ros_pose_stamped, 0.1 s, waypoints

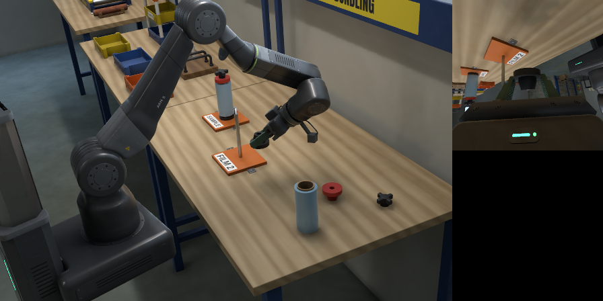R 535 -27 145, -37 67 -65, -88 -48 0, 54. Base. Camera -306 -1178 901, 47 74 -48, 81 -58 -11
pose: {position: {x: 0.5349, y: -0.0271, z: 0.1450}, orientation: {x: -0.781, y: 0.463, z: 0.361, w: 0.212}}
gripper: {position: 0.0535}
base: {forward: 0.0000, left: 0.0000, turn_left: 0.000}

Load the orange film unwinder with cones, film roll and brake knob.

pose: {position: {x: 0.5375, y: -0.0080, z: 0.1663}, orientation: {x: -0.793, y: 0.440, z: 0.369, w: 0.204}}
gripper: {position: 0.0470}
base: {forward: -0.0001, left: 0.0000, turn_left: 0.000}
